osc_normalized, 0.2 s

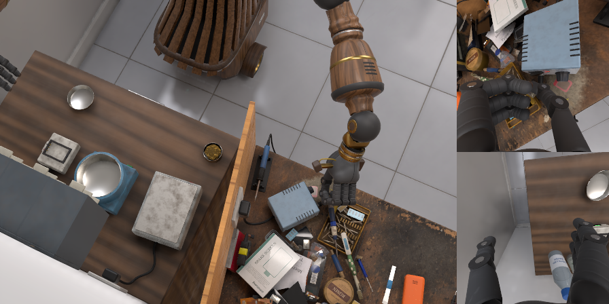R 700 -237 922, 0 0 -100, 0 100 0, 126, tips 0 -75 145, 23 74 147, 0 74 147, -23 74 147. L 621 697 808, 64 -5 -76, -59 -67 -45, 0, tips 0 0 145, 23 -11 108, 0 -12 108, -23 -11 108. Camera 1041 697 2329, -27 -18 -95, -43 90 -5

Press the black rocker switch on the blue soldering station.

[0.000, 0.000, 0.000, 0.000, 0.000, 0.000, -1.00, 0.000, 0.000, 0.000, 0.000, 0.000, 0.000, 0.000, 0.000, 0.000, 0.000, 0.000, 0.000, 0.040, -0.030, -0.008, 0.000, 0.000, 0.000, 1.00, 0.000, 0.000, 0.000, 0.000, 0.000, 0.000, 0.000, 0.000, 0.000, 0.000, 0.000, 0.000]
